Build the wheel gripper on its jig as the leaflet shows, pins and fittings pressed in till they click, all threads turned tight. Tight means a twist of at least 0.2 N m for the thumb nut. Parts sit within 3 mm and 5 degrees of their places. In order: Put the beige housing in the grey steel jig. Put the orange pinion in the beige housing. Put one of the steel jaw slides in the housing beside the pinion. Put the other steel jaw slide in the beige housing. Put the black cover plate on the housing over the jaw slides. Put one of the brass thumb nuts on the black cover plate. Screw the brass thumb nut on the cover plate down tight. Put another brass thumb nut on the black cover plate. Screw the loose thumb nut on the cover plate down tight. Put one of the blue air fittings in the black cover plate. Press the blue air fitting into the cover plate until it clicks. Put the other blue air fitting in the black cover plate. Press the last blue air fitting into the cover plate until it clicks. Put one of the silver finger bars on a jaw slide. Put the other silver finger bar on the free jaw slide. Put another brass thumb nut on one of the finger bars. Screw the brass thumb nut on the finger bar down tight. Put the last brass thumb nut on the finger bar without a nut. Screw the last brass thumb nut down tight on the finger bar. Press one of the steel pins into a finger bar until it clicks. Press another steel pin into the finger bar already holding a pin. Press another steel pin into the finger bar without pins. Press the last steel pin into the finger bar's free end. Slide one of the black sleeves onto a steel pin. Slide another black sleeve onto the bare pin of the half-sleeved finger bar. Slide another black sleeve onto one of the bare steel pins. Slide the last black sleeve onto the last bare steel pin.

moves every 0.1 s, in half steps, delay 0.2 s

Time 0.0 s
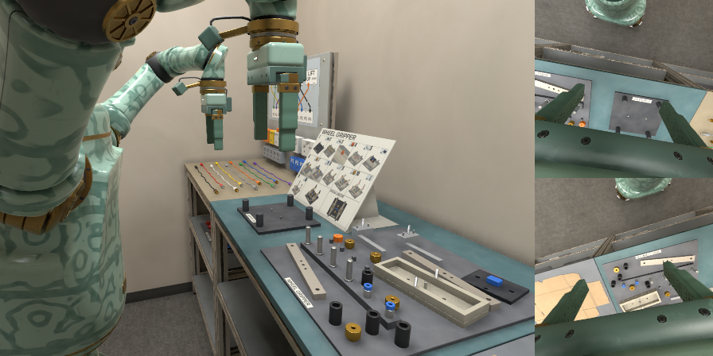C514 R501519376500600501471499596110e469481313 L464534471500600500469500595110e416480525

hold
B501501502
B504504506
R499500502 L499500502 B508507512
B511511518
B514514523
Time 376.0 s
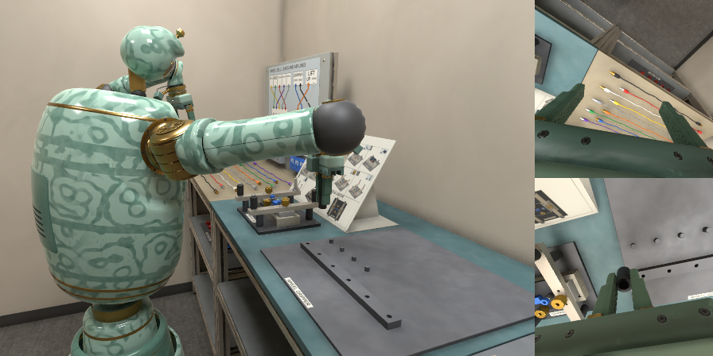C514 R534570471500600499534499406019e528512400 L421534572515598513434500575110e347502582

R482482608
R482484610
R482484610
R482484610
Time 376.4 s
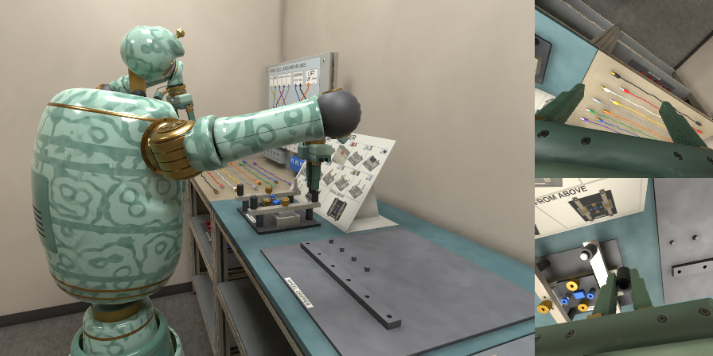C514 R531567495499600499534499406019e531509423 L421534572515598513434500575110e347502582

R482482610
R482482610
R482484608
R484488604
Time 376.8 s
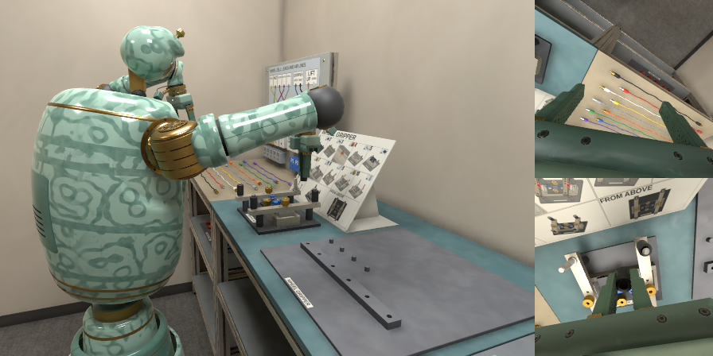C514 R527563518499600499534499406019e526507446 L421534572515598513434500575110e347502582

R484496596
R490514564
R497530530
R501524509
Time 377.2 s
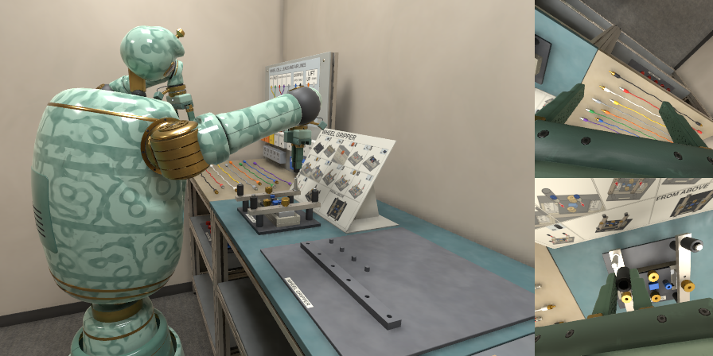C514 R523564537499600499534499406019e517508465 L421534572515598513434500575110e347502582

hold
hold
hold
R501502498
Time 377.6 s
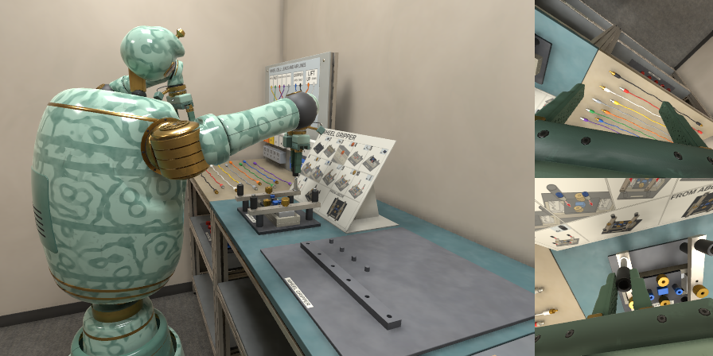C514 R523566538500600500534500406019e517510466 L421534572515598513434500575110e347502582

R503506499
R500508500
R500510500
R500510500
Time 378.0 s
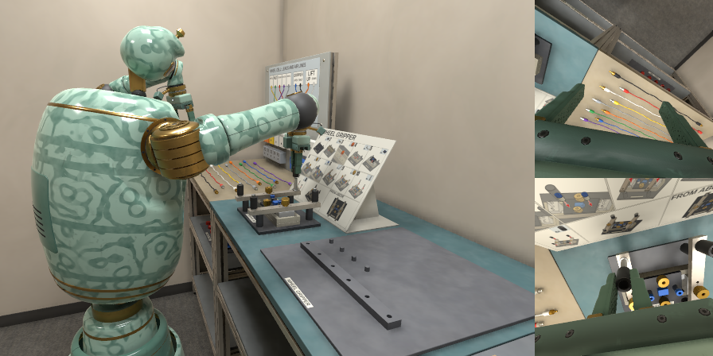C514 R524568538499600500534500406019e517511466 L421534572515598513434500575110e347502582

R501510498
R498510499
R498510499
R498510499
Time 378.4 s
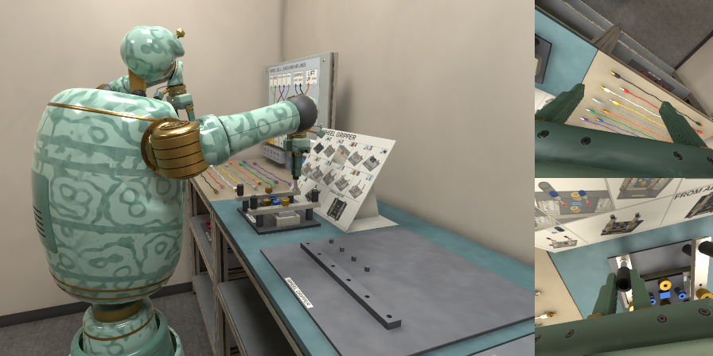C514 R524570538500600500534500406019e518512466 L421534572515598513434500575110e347502582

R499510497
R501510498
R501508498
R499508497
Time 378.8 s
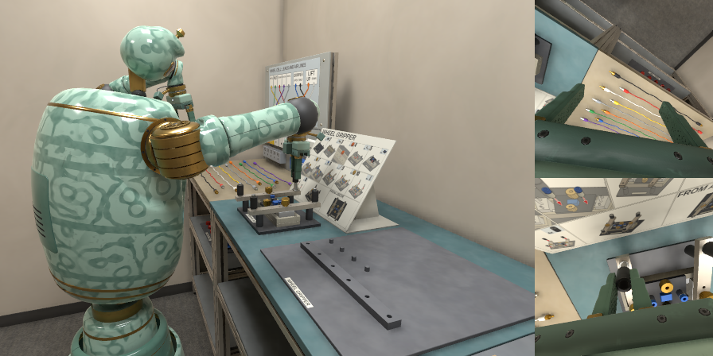C514 R524573538500600500534500406019e518513466 L421534572515598513434500575110e347502582

R499510497
R498510499
R500510500
R501510498
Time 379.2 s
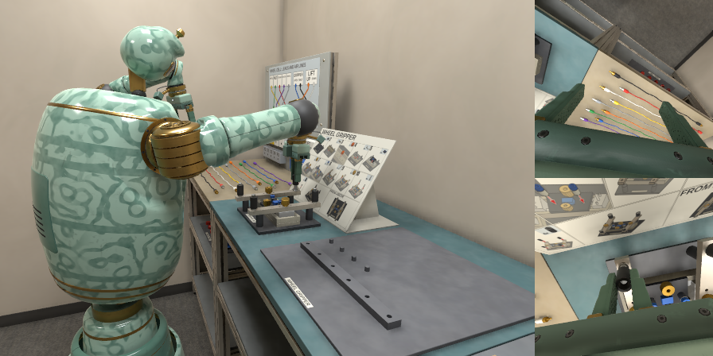C514 R524575538500600500534500406019e518515466 L421534572515598513434500575110e347502582

R501510498
R499510497
R499510497
R499510497
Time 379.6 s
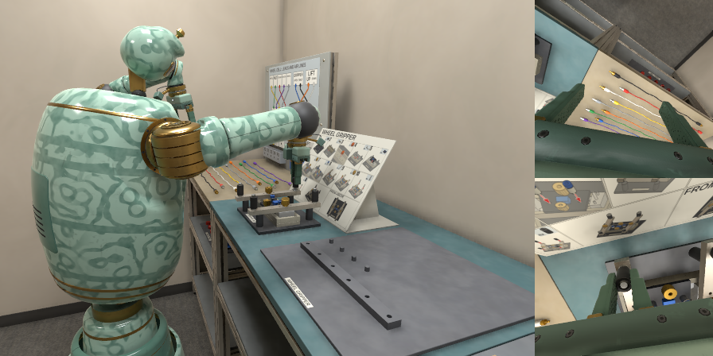C514 R524577537500600500534500406019e519516466 L421534572515598513434500575110e347502582

R501510498
hold
R498498499
hold
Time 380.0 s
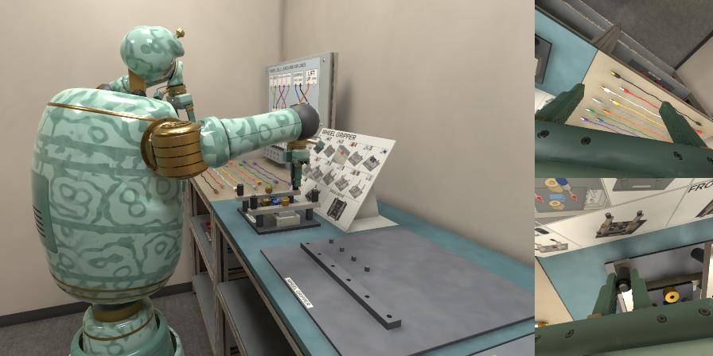C514 R524579537500600500534500406019e519517466 L421534572515598513434500575110e347502582

hold
R501498498
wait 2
R498500499500500500511
hold
